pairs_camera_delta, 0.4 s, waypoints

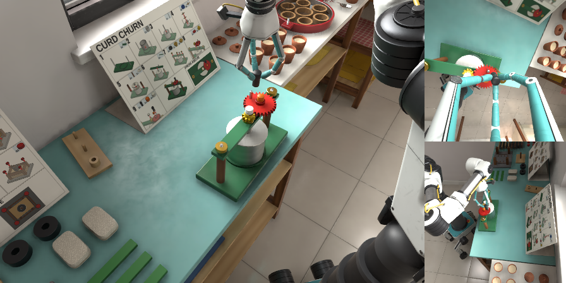R 114 -174 811, 9 49 87, 76 -59 26, 17, tips 0 -14 198, 13 8 199, -13 8 199. Base. Camera 1556, 0 -65 -76

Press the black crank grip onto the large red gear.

position x=+2 y=+0 z=+1 rotation rx=-0.1 ry=+0.3 rz=-0.2 grip=-15 thumb thumb_x=+0 thumb_y=+16 thumb_z=-5 index index_x=-25 index_y=-15 index_z=-12 middle middle_x=+25 middle_y=-15 middle_z=-11 | base forward=+0 left=+0 turn_left=+0.0
